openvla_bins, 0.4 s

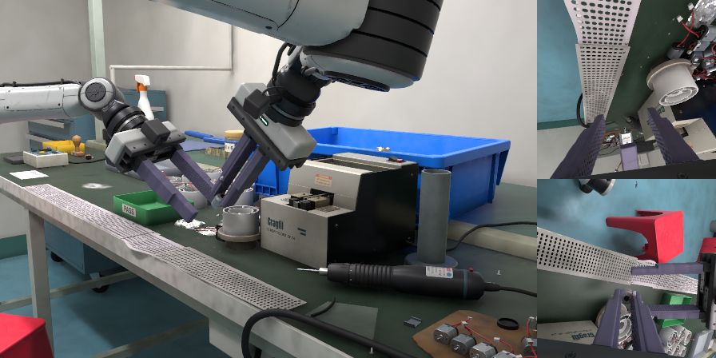R -66 22 817, -50 68 54, -59 -72 37, 14. L -104 42 854, 69 69 -22, 51 -24 82, 64. Camera 292, 0 -98 -19

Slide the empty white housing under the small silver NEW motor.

131 123 125 108 169 135 0 131 113 175 114 112 125 167
